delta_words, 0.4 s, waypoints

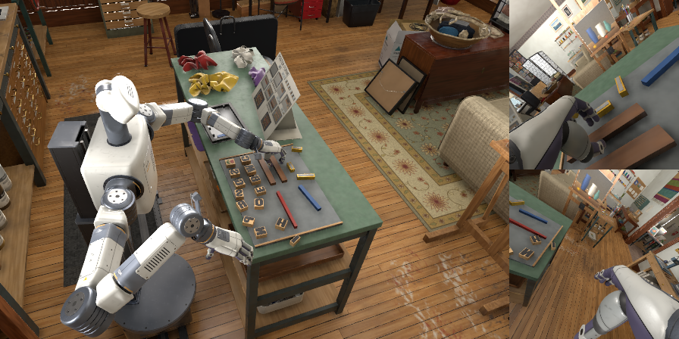R -47 980 633, 0 100 0, 100 0 7, 96, tips 15 -12 123, 21 106 124, 4 106 125, -13 107 122, -28 104 102. L 135 1203 1277, 22 97 7, -92 23 -32, 33, tips 15 -23 124, 23 -71 126, 6 -71 125, -10 -40 66, -22 -39 60. Base. Camera 1249, 2 70 71, 100 -3 0

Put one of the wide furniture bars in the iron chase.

R right 0 L right 2 down 15 away 1 tipaway 0 close 26t500492500i500510500m500509500r500500500l500500500
